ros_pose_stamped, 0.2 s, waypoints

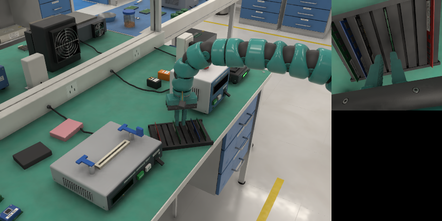R 537 -647 62, 2 -1 -100, 100 -3 2, 15. Camera 826 358 797, -19 -82 -55, -98 22 1
pose: {position: {x: 0.5371, y: -0.6467, z: 0.0617}, orientation: {x: 0.717, y: 0.697, z: 0.002, w: 0.009}}
gripper: {position: 0.0145}

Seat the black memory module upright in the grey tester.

pose: {position: {x: 0.5081, y: -0.6450, z: 0.0586}, orientation: {x: 0.714, y: 0.700, z: 0.001, w: 0.001}}
